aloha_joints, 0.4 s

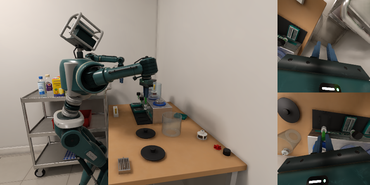R joints 108 44 -105 109 -78 84 -117, 430 -174 191, 0 0 -100, 0 100 0, 12. L joints 118 59 -115 100 104 -87 37, 458 314 212, -1 0 -100, 1 100 0, 22. Torso joints 364. Base. Camera -182 -1109 504, 49 83 -25, 86 -51 0
[2.053, 1.023, -2.008, 1.746, 1.816, -1.514, 0.653, 0.20, 1.890, 0.767, -1.836, 1.905, -1.365, 1.464, -2.047, 0.11, 0.364, 0.000, 0.000, 0.000]

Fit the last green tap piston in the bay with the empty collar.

[2.053, 1.022, -2.008, 1.745, 1.816, -1.514, 0.653, 0.20, 1.867, 0.767, -1.845, 1.906, -1.389, 1.444, -2.044, 0.08, 0.364, 0.000, 0.000, 0.000]
